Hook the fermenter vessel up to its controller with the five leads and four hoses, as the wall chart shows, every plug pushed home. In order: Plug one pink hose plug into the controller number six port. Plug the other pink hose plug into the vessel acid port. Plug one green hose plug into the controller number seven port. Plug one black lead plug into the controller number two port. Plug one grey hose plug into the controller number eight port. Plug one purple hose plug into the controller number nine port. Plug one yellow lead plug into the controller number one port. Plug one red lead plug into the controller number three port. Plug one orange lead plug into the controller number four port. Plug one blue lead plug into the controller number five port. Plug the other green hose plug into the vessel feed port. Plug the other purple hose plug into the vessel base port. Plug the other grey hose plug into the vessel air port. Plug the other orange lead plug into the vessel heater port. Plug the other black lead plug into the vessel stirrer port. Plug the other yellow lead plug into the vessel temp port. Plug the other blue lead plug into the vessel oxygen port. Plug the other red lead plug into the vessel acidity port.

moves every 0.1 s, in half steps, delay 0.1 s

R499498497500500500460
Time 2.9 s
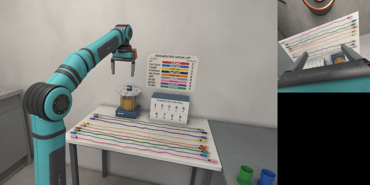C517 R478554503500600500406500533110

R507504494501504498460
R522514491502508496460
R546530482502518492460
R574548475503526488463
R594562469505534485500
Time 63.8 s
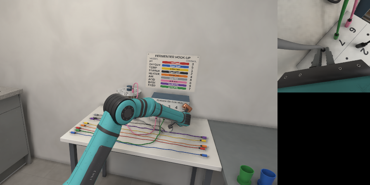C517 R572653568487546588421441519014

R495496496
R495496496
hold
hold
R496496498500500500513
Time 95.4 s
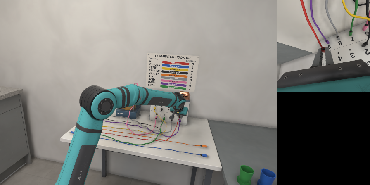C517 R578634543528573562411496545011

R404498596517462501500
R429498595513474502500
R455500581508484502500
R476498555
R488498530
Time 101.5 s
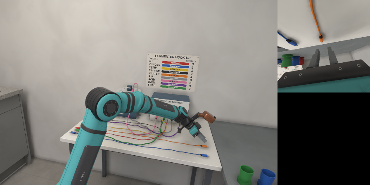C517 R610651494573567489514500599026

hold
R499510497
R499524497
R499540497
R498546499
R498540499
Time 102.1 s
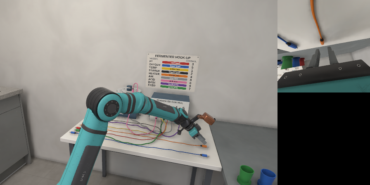C517 R610655494573567489514500599026

R498532499
hold
R498508499
hold
hold
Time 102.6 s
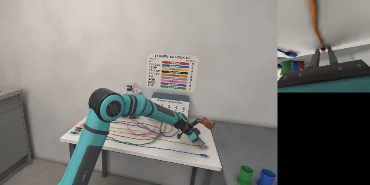C517 R610661494573567489514500599026

hold
hold
R498496499501500498473
hold
hold
hold
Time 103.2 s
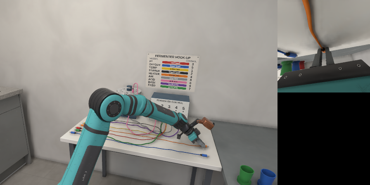C517 R611661494574567489514500599012

R496486498
R497470501
R497442505499496502500
R498412514497490505500
R495398524496480509500
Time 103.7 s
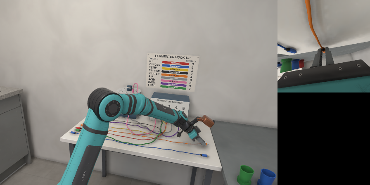C517 R610656494574567490513500599012

R495402538497470512500
R493420548497460512500
R494444555497456512500
R492460558498452510500
R490474559498452508500
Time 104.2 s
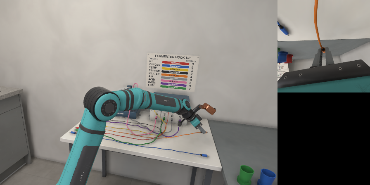C517 R610640503568573504490504599012

R487478560499452506500
R484482561497452505500
R482484562498450504500
R477486562501450503500
R473486562502450501500
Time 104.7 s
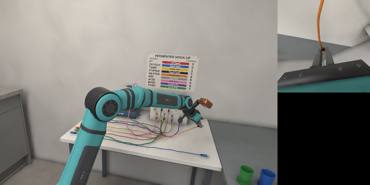C517 R607637515560576524457505590012

R468486562504450502500
R463488564504450500500
R458488564504450500500
R452490564505450498500
R446492563505452498500
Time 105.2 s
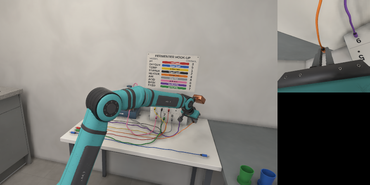C517 R601635528548576544429503571012

R436494560507452499500
R428494559510452498500
R418494561512452499500
R408494567514452498500
R411494580514456498500
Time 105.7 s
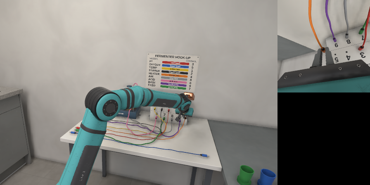C517 R588635541531572562410502544012

R423494592513464500500
R446496592509474500500
R468498576
R484496552
R492496527
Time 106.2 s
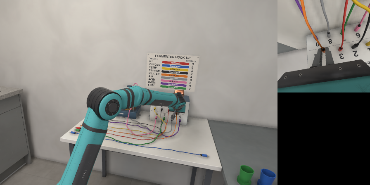C517 R576635558518568571403500524012

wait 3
R498498499
hold
hold
R499498506
R502498514500502500500
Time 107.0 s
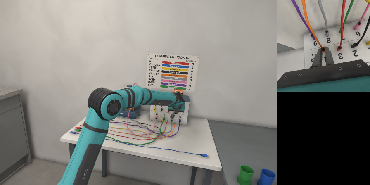C517 R576634560518567572403500524012

R503498521
R503498521
R503496521500500500500
R503496521500498500500
R503496521
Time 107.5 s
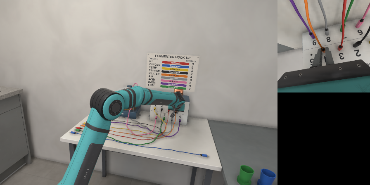C517 R577635564518568571403500525012

R502496523
R504496524503500499500
R505498527
R504498524
hold
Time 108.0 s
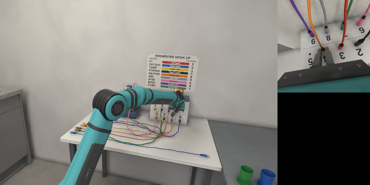C517 R577635567517569571403500524012

hold
hold
R501498507
R497496496
R498496495
R495496496503500499500
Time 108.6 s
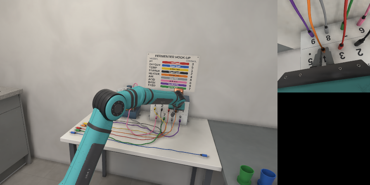C517 R577635567517568571403500524012

hold
R496496498
hold
hold
R496496498500500500515
hold
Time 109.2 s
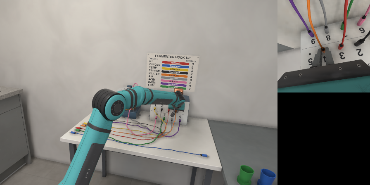C517 R577635567518568571403500524012

R497496496
hold
R497488492
R496472485
R495454464499508502500
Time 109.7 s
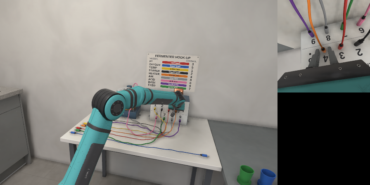C517 R577634566518568571403500524027

R496438438496518503500
R500438416494530504500
R509452402492540503500
R515474399491546505500
R520490397492548503500
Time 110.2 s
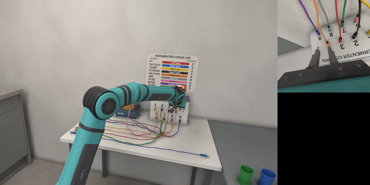C517 R578624552528571565408499540027

R524500394492550503500
R527506391493550501500
R531512388493550501500
R532516387494550499500
R534518386496550498500
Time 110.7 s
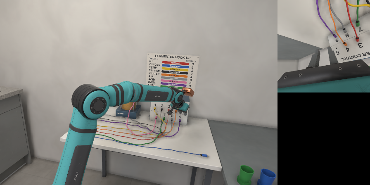C517 R583625531546574549427499569027

R534520386496552498500
R535522384496552498500
R535524384497552496500
R533524383497552496500
R532524385498550495500
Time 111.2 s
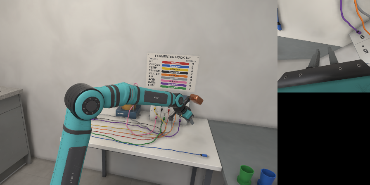C517 R591630508560574529456501590027

R534526386498550495500
R533526389499550493500
R532530391500550491500
R532536391501552489500
R528550398502548487500
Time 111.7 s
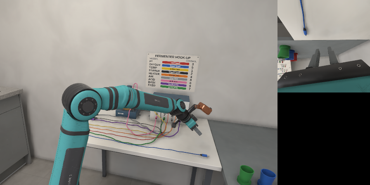C517 R597636485569572506489502599027

R524566412502540487500
R519572432502530490500
R512566457501518494500
R504548478
hold
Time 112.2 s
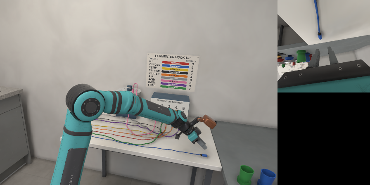C517 R602649471574567491512500599027

R498510495500502500500
hold
R498498499
hold
R498498499
R498510499
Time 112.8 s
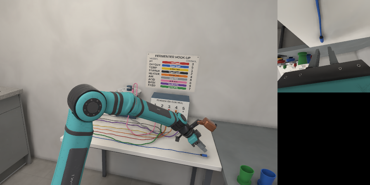C517 R602651470574567490513500599027

R498524499
R498538499
R498544499
R498540499
R498532499
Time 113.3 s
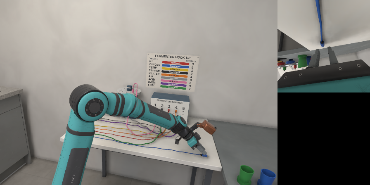C517 R602657470574567490513500599027

R498520499
hold
hold
hold
hold
